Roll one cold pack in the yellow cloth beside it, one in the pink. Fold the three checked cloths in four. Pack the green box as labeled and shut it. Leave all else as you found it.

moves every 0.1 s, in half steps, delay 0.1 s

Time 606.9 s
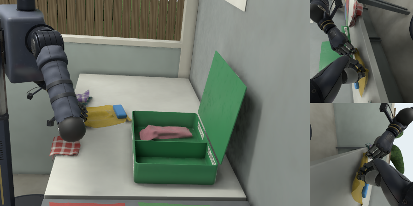C523 R427698653560571537447500585000t516550624i522563625m504558626r488553622l473556609e437650541 L408698684560571537447500585000t517450623i521436625m504447625r487445622l473444609e334640757

R489510492 L484510496
R490508493 L489508497
R493504496 L492506497
R496502499
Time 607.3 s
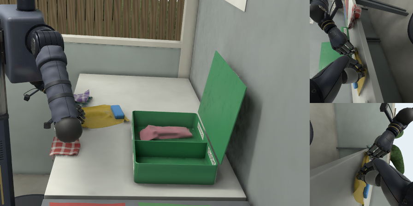C523 R425700651560571537447500585000t516550624i522563625m504558626r488553622l473556609e435650539 L405699683560571537448500585000t517450623i521435625m504447625r487445622l473444609e332640756

L497502500
hold
hold
R500500497t501517492 L499500501t500486493i500510497m501504498
R501500496t500507496i499494498m500496498r500504500l499504500 L497500503t499495497i500507498m500499499r500497500l499496500
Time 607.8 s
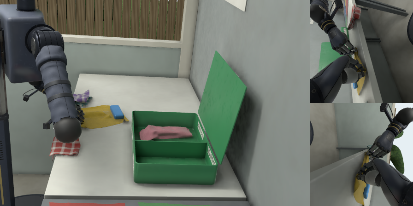C523 R424700651560571537447500585000t516550624i522563625m504558626r488553622l473556609e435650539 L404700683560571537448500585000t517449623i521435625m504448624r487445622l473444609e332640756

R503500494t499489500i499501499m500505499r500509500l499510500 L496500504t498513501i500501499m500490500r500490500l500493500
R501500493t499477501i499506500m500510499r500514500l498513500 L496500504t498525502i500497500m500485501r500488500l499488500
R501500493t499475501i500507501m501512500r500512500l500511500 L494500506t498527501i500496500m500484501r500490500l499488500
R501500493r500508500l501507500 L494500506t499518501r500493500l500492500
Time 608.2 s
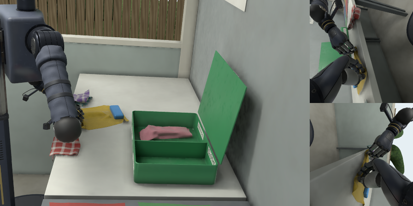C523 R424700650560571537447500585006t515542624i521564625m504562625r487561622l472564609e435649538 L403700684560571537447500585007t516459624i521435625m504440624r487437622l472437610e331639756

R503500492t500493500i500502500m500503500 L496500504t500507500m500497500
R503500492 L496500504t500501500
L496500504
R500498497
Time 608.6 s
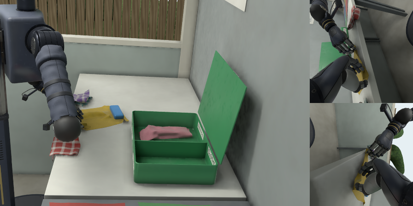C523 R425700648560571537447500585030t515525624i521569625m504569625r487569622l473571609e435648537 L402700685560571537448500585030t515476624i521431625m504431625r487431622l472429610e329638757

L499500501
hold
hold
hold
R499498499t500492500i500508500m500508500r500508500l500508500 L496496499t500509500i500491500m500491500r500491500l500490500
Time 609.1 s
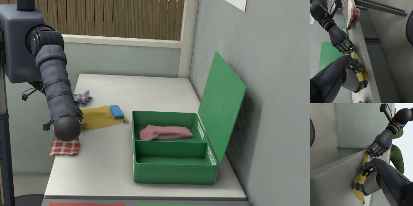C523 R425700648560571537447500585030t515525625i521569625m504569625r487569622l473571609e435647536 L402700685560571537448500585030t515476624i521431625m504431625r487430622l472429610e329637757

R496494496500502500500t500491500i500509500m500509500r500509500l500510500 L493492499t500517500i500483500m500482500r500486500l500482500
R496488493 L489488500t500523500i500477500m500479501r500478500l499478497
R496484490499502501500t500496500 L489486500499498501500m500483500r500483500l500486497
R499482490497502503500 L493482501497494503500t500510500r500489500l500494498
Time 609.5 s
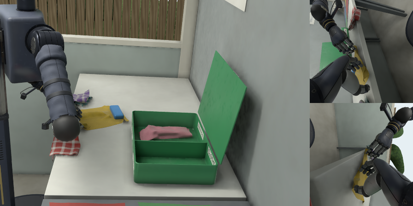C523 R424698647560571536448500586046t515517625i521578625m504578625r487578622l473581609e434647536 L400698685560571537447500585067t515494624i521411626m504412626r487413622l472409609e328637757

R503482492497502506500 L500480503494492506500
R514482494496502510500 L513480510493484510500
R525482494493502513500 L525478517489476511500e525504506
R541482496493502513500 L538478521486474514500l500499500e535504507
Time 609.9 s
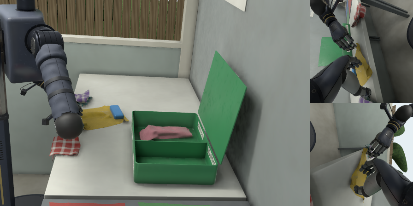C523 R426694645557575533450500586048t515516625i521578625m504578625r487578622l473581609e437644535 L401694687552576539440501580079t515500624i521407625m504406625r487406622l472405607e328636758

R549482496493500513500 L547478524484474516500
R555480499492500514500 L554478523486474514500
R557480500492502514500 L557480523486472514500
R555482499492502514500 L557482520486472514500
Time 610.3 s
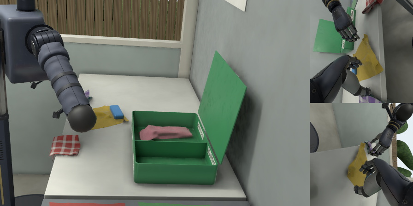C523 R436691644549582528450500587048t515516625i521578625m504578625r487578622l473581609e447637535 L410690691536585539425502566079t515500624i521406625m504406625r487406622l472406607e336637759

R551484497493502513500 L555486516486472514500
R545484497493500513500 L550488510487472510500
R540482497493500513500 L545488506486472506500
R538482496493500513500 L544490504486470503500e541514490
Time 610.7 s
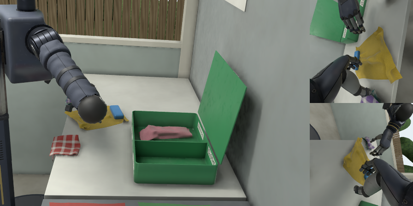C523 R446687643541588523450500587048t515516625i521578625m504578625r487578622l473581609e456628536 L421687694521591535413501549079t515500624i521406625m504406625r487406622l472406607e347640758

R537484497493500513500 L545492506486470503500
R537484497492500514500 L548492506486470503500
R537484497492500514500 L547494504484470504500
R537484497493502513500 L547494504486470503500
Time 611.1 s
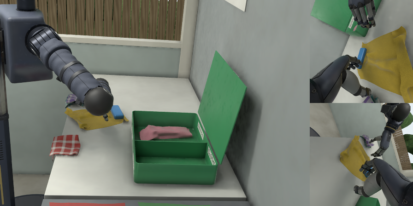C523 R454684642532593518450500587048t515516625i521578625m504578625r487578622l473581609e461621537 L431686695511595528404502529079t515500624i521406625m504406625r487406622l472406607e355643756

R535484499493502513500 L545494506486470503500
R535484499493500513500 L545496506486470503500
R537484500493500513500 L548496506487470504500
R535482501493500513500 L551498506487470504500
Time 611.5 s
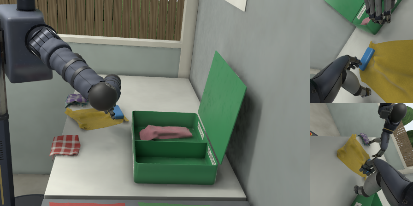C523 R461681642524596513451500587048t515516625i521578625m504578625r487578622l473581609e464617538 L440685696503598520400501506079t515500624i521406625m504406625r487406622l472406607e363647752

R535482504493500513500 L552498507487470501500
R537482506492500514500 L554502506489470500500e540510477
R537480506492500514500e520492520 L555504504489470500500
R537480506492500514500 L557506506489468500500
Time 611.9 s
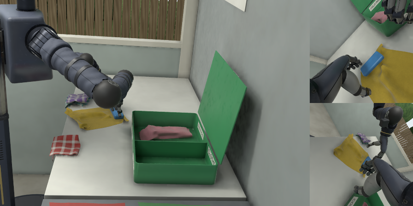C523 R468677643514599508451500587048t515516625i521578625m504578625r487578622l473581609e467616541 L451685697498599510401499484079t515500624i521406625m504406625r487406622l472406607e371650746

R537480506493500513500 L559506506490468499500
R534480508493500513500 L555508504490470499500
R531482508494500511500 L551508503490474499500
R524486507496500510500 L541508501493480499500
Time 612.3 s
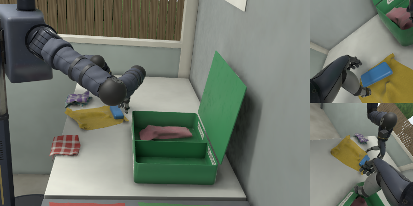C523 R476673644504600502451500587048t515516625i521578625m504578625r487578622l473581609e471615546 L463687698496600501407497462079t515500624i521406625m504406625r487406622l472406607e380652739

R516490504496500507500 L530506501496486499500
R507494501 L514502503499492499500
R503498500
hold
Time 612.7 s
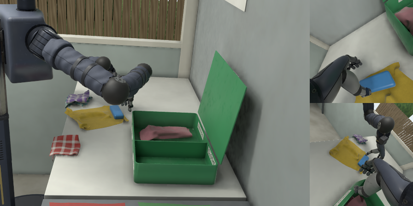C523 R478671644500600500450500587048t515516625i521578625m504578625r487578622l473581609e473616549 L469688698497600498411496454079t515500624i521406625m504406625r487406622l472406607e384653735

hold
L496504493500502500500t500496500i500504500m500504500r500503500l500503501
L490506487501506499500i500502500m500501500r500505500
L484510479501510499500t500489501i500506501m500503500
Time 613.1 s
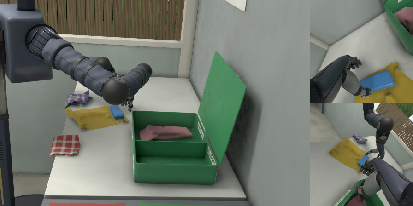C523 R479671644500600500451500587048t515516625i521578625m504578625r487578622l473581609e473616549 L468688697497600498411496455075t515499624i521408625m504408625r487407622l473409608e384654735

L479514476500512497500t500498500i500502500m500501500
L480518477501514496500t500491500i500505500m500504500
L484520482501514496500t500502499i500500499m500502500
L492520489501510499500i500499500
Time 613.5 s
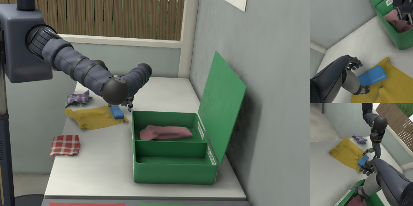C523 R478671644500600500451500587048t515516625i521578625m504578625r487578622l473581609e473616549 L464691692499600500407499463064t515491625i521413626m504410625r487411622l473411609e380655735

L496520496
L497520500500502500500
L499520501
L500518500e497500503
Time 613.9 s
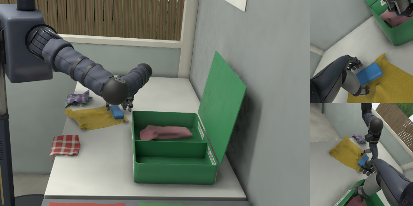C523 R479671644500600500451500587048t515516625i521578625m504578625r487578622l473581609e473616549 L464696691500600500406500467068t515494624i521411626m504411625r487411622l473411609e378656735

L500518500
L501514501
L500510500
hold
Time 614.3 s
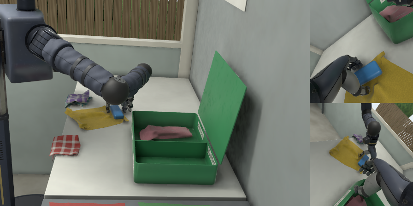C523 R478671644500600500451500587048t515516625i521578625m504578625r487578622l473581609e473616549 L464699692500600500406500467068t515495624i521411626m504411625r487411622l473411609e378657735

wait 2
Lt500490500i500508500m500508500r500508500l499506500
Lt500486500i500511500m500512500r500511500l499510500
Li500511500m500512500r500512500
Lt500489500i500512500m500512500r500512500l500509499
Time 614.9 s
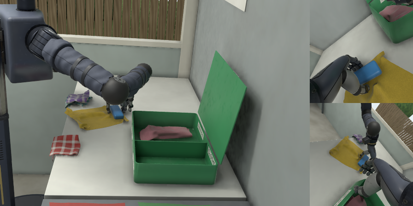C523 R478671644500600500451500587048t515516625i521578625m504578625r487578622l473581609e473616549 L464699691500600500406500467055t515487624i521418626m504417625r487417622l473418610e378657735

Lt500499500i500501500m500499500r500504500l500502500
Lt501489498i500503499m500500499
Lt501479496i500505499m500500499
Lt501479496i500508499m500504499r501503499
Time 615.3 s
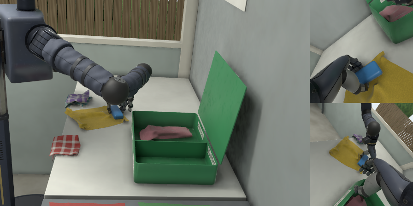C523 R478671644500600500451500587048t515516625i521578625m504578625r487578622l473581609e473616549 L464699691500600500406500467046t516483624i521422625m504421625r487423622l472423609e378657735

Lt500479496i500513498m500508499l500502500
Lr501504499l500503500
hold
hold
L500496500
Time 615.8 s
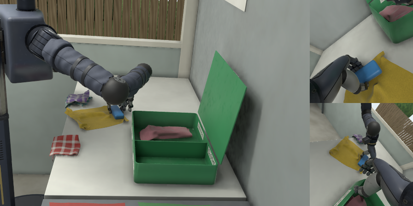C523 R478671644500600500451500587048t515516625i521578625m504578625r487578622l473581609e473616549 L464699691500600500406500467045t516482624i521422625m504422625r488423622l472425609e378657735

L500490500
L500484500
L499480501
L496480499501496499500t499478495
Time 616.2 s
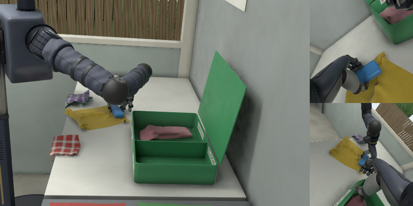C523 R479671644500600500451500587048t515516625i521578625m504578625r487578622l473581609e473616549 L464697691500600500406500467045t516482624i521422625m504422625r488423622l472425610e378657735

L489480494500494497500
L472482483501492496500
L453486476501490496500
L442490468501490496500e479516490
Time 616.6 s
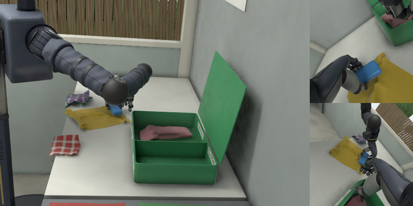C523 R479671644500600500451500587048t515516625i521578625m504578625r487578622l473581609e473616549 L460694689502600501407502462045t516482624i521422625m504422625r488422622l472425610e377657735

L441492469501490496500
L442498468501490499500
L446502469501490501500
L446506469501490501500
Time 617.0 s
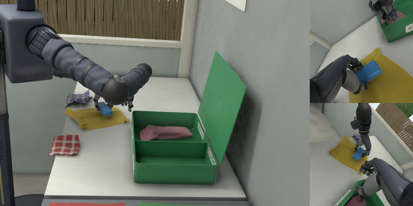C523 R478671644500600500451500587048t515516625i521578625m504578625r487578622l473581609e473616549 L447693683504600502411505455045t516482624i521422625m504422625r488422622l472425610e372661732

L448510470500490500500
L453512473499490501500e482514482
L463512480500490503500
L479512490499492504500
